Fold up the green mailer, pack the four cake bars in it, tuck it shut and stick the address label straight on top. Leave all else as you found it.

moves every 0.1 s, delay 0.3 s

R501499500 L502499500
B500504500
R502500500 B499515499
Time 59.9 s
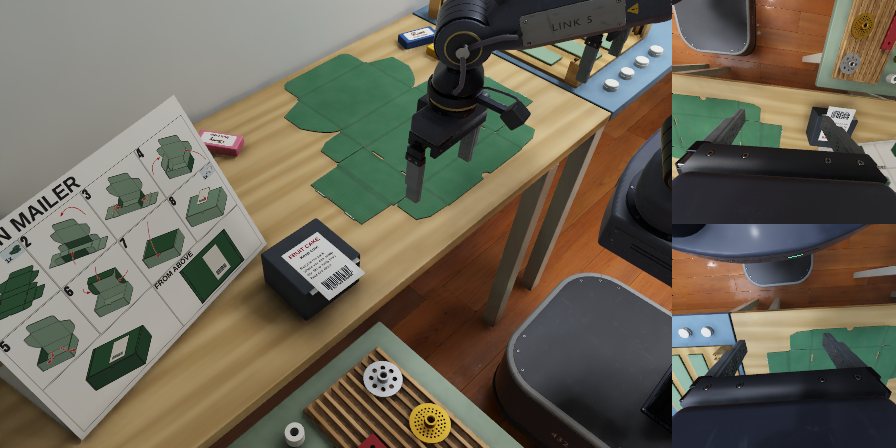C549 R621657485500600500429500429110e689560491 L537651404500600500429500429110e609564390

R501500499 B498529498
B497542497
B497552497
B497559497
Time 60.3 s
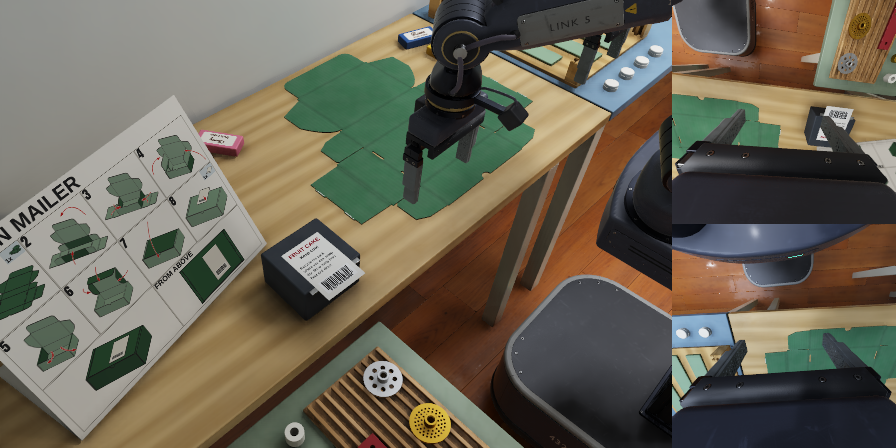C549 R619657482500600500429500429110e687560489 L535650402500600500429500429110e608564388

B497561497
B496561496
B496555496
B497547497
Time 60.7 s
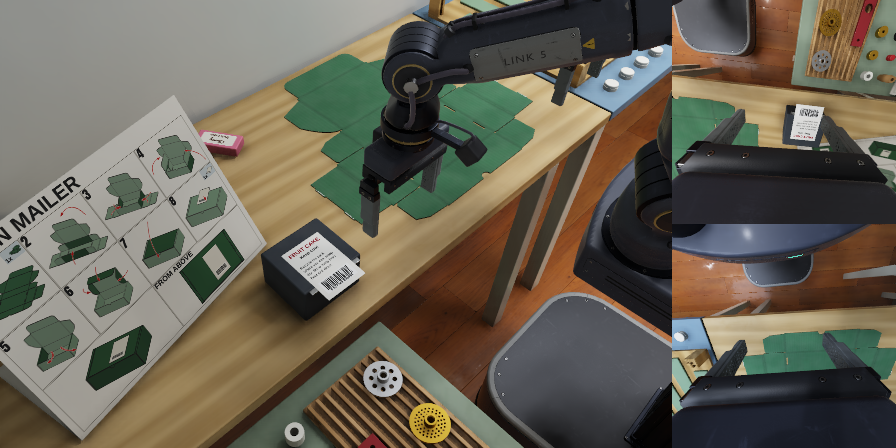C549 R604657466500600500429500430110e674560474 L519651386500600500429500430110e593564373

B498536498
B499521499
hold
hold
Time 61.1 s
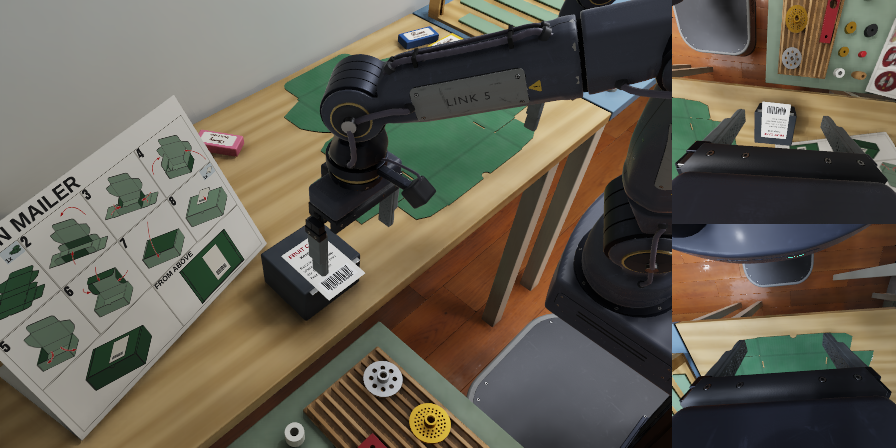C549 R589657449500600500428500431110e659560456 L504651370500600500428500431110e577564357

hold
hold
hold
hold
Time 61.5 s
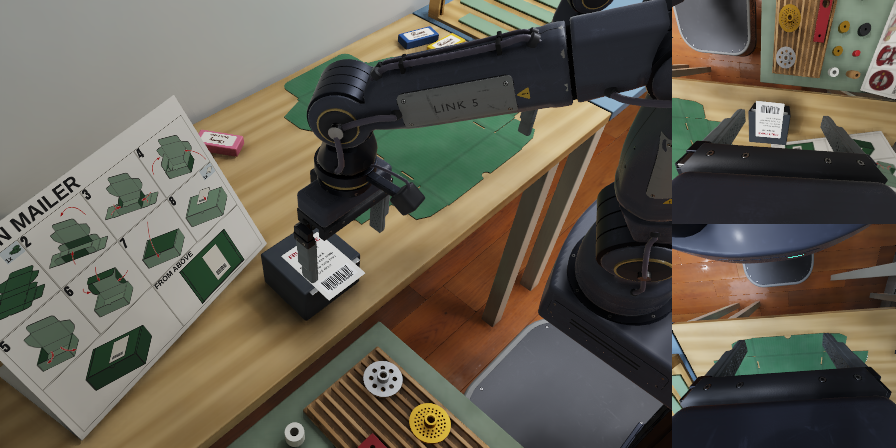C549 R588657448500600500428500431110e656560453 L502650369500600500428500431110e574564353

hold
R507511518500500500460 L511512521500500500460
R512523536500500500460 L519526542500500500460
R515528545500500500460 L524533552500500500460
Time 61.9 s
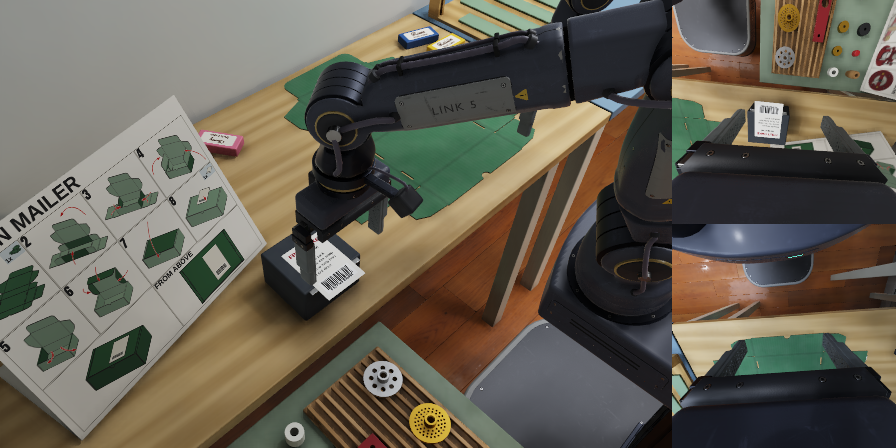C549 R587657447500600500428500431110e655560452 L502651368500600500428500431110e574564353

R514527544 L524533551
R514527542500500501460 L523531549500501500460
R515528544500501501460 L523532551500501500460
R515527544501501500460 L523532551501500501460
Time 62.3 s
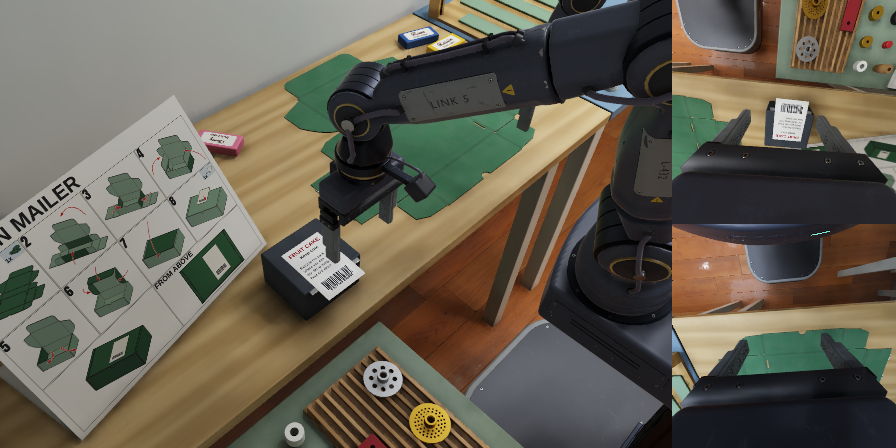C549 R591667462501600500428500431097e654561457 L509662385500600500428500431087e571565354

R514527543501500500460 L523531550501500501460
R515528544500500500460 L524532551501500500463
R514527543500500501468 L523532550
R514527543 L524532551
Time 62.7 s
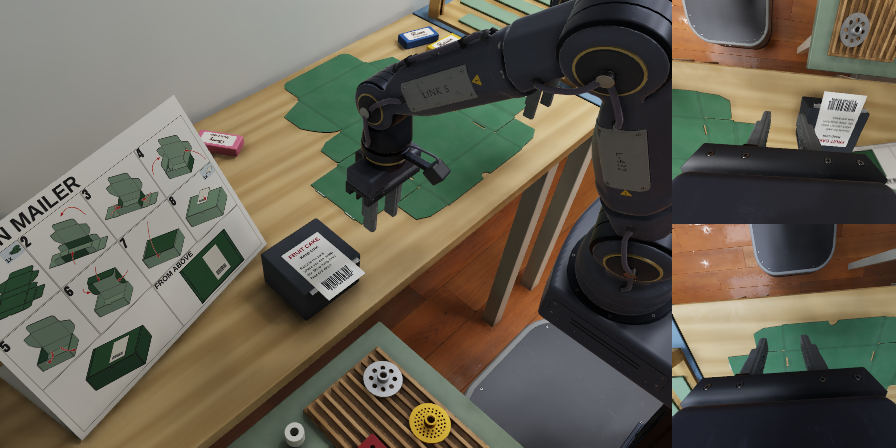C549 R597679480500600500427500431040e651564464 L518676407500600500428500431030e562567361

R513526541 L522530548
R509516525 L514518529
R504505509 L506506510
hold
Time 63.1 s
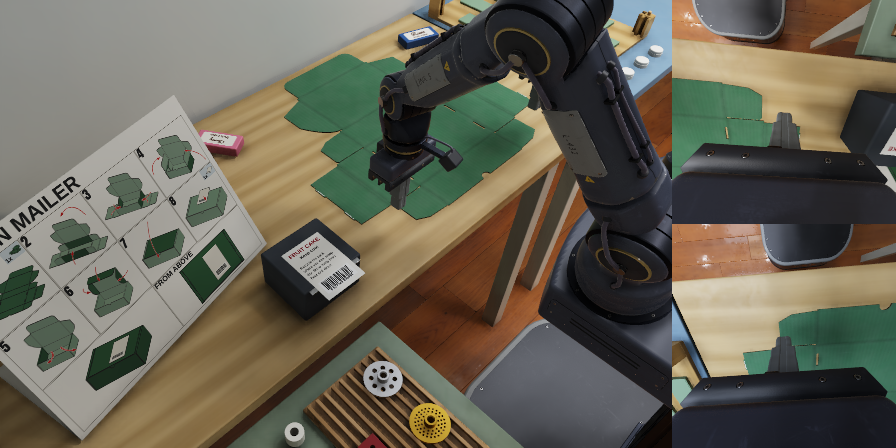C549 R602691499500600499428499431000e645569475 L527690428500600500428500431000e550573377

L500499498
L500499499500501500500
hold
hold
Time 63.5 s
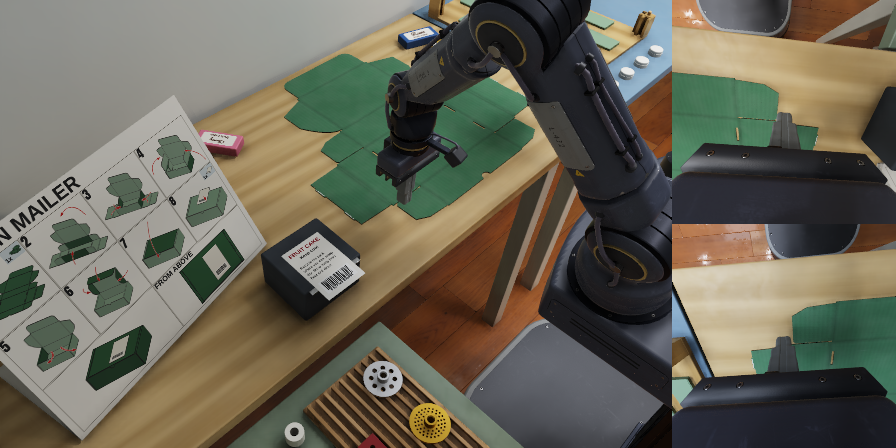C549 R604693503499600500428499431000e644572479 L530693433500600500428500431000e548576384

hold
hold
R501499499
L501499499
R501499499
R501499499
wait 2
R500516499 L500516500
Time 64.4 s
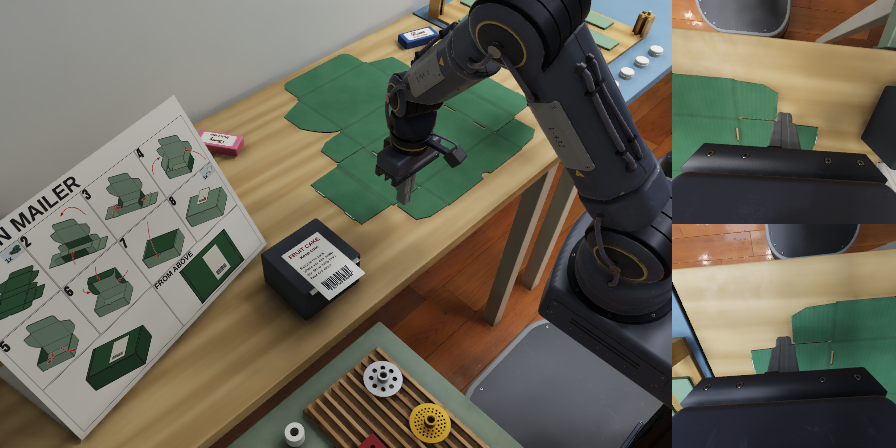C549 R604693503500600500428499431000e644572479 L530693433500600500427500432000e548576384

R500530499500501499500 L500530500
R499527499 L500528500
R499514499 L501514500
R499505497 L504505501
R498501496 L505500502
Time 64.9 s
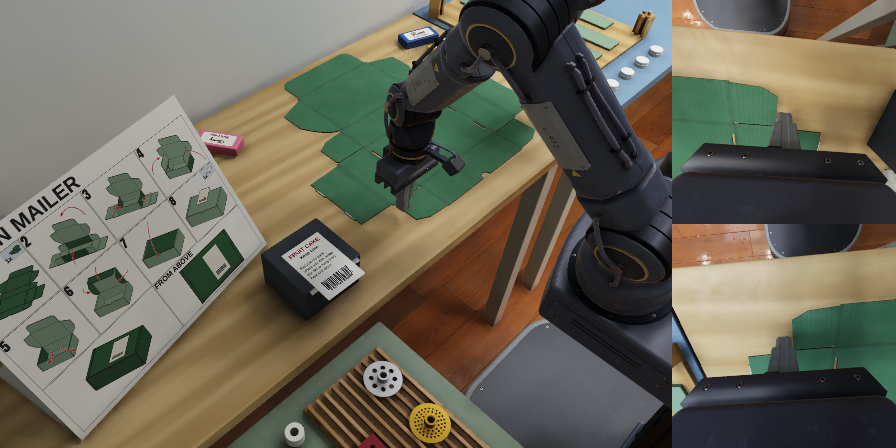C549 R604700503500600500427500431000e639575481 L529700433500600500427500432000e545579388

R498499496 L504499502
hold
R499495498 L502495501
R499491498 L502490501
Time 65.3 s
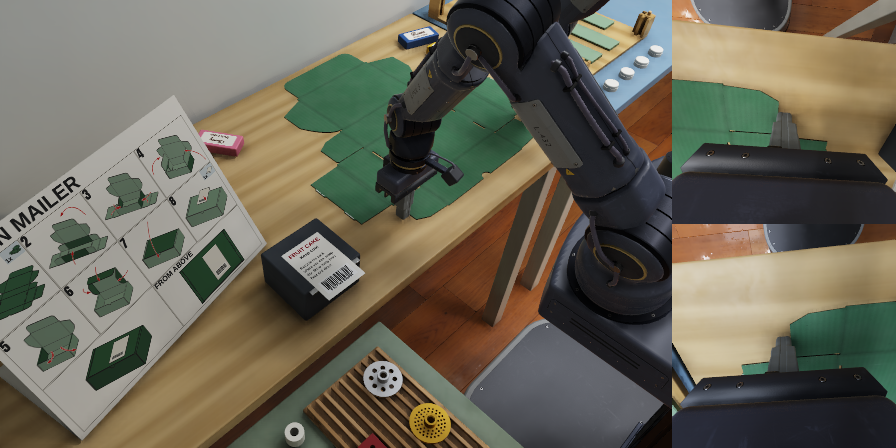C549 R603704502500600500427500432000e636577482 L530703434500600500427500432000e544581391

R498485497 L504485502
R496482496 L505482504
R493477493 L508478507
R490475490499500502500 L512476510501500499500
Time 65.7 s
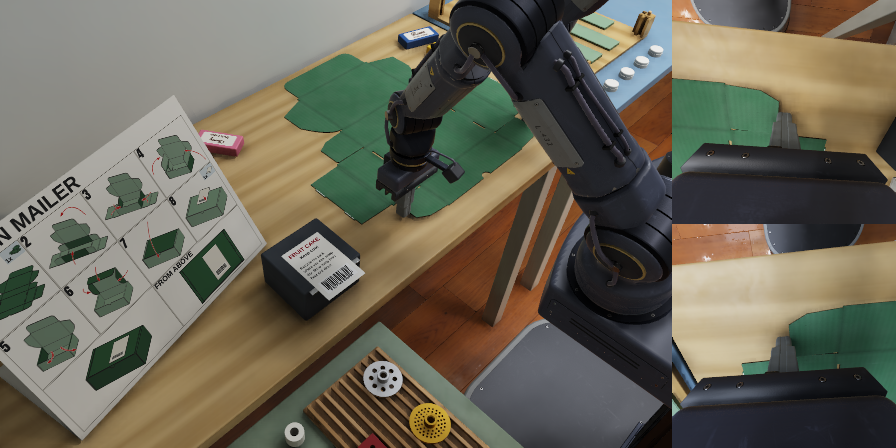C549 R603702502501600500427501432000e637576481 L530702434500600500427500432000e545580390

R484476485497500504500 L517476515504500497500
R480478481494500507500 L522478519507500494500
R475483477493499509500 L526484523508500492500
R474491476492499509500 L527491524508500491500
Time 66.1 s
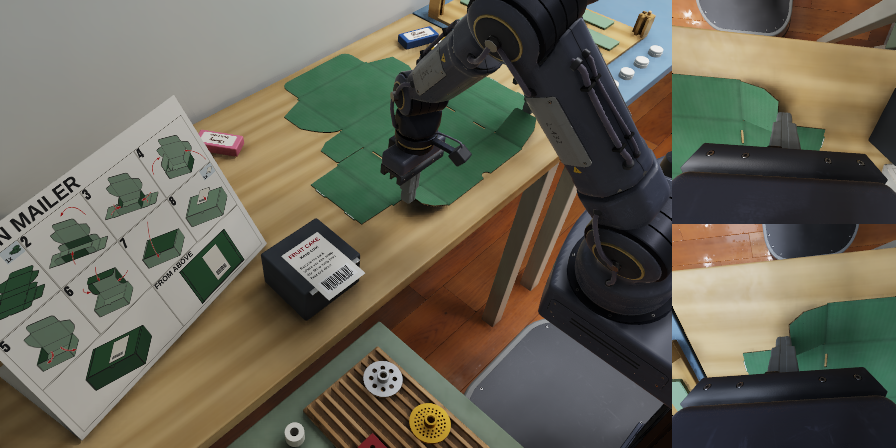C549 R600693500500600500427500432000e641572477 L532693436500600500427500431000e549576387

R474498475492500509500 L528500525508500491500
R475505476492500508500 L527508524508500491500
R477513478493500508500 L525516522508500492500
R480519481493500508500 L521522519507500493500e480519512
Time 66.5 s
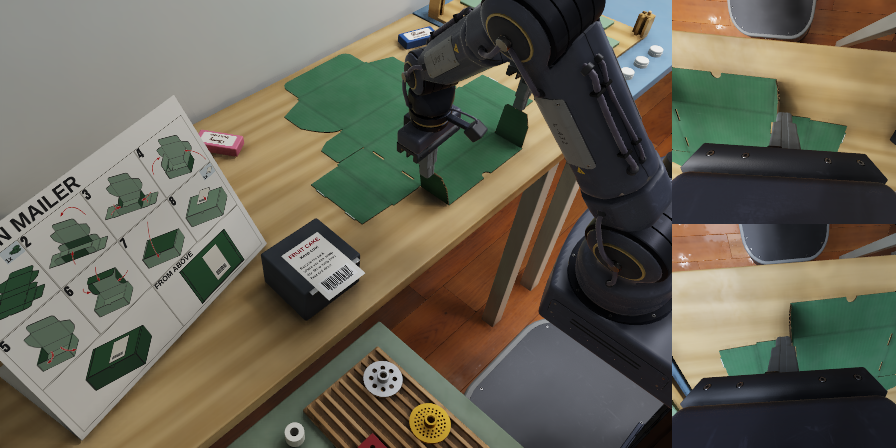C549 R591686491490599491428486432000e645570477 L542686445509599509428513432000e550574384

R485522485494500507500 L516525513505500494500e480520513
R489522488496500505500 L512524510504500496500
R494518493 L508518506503500498500
R498513496 L505513502
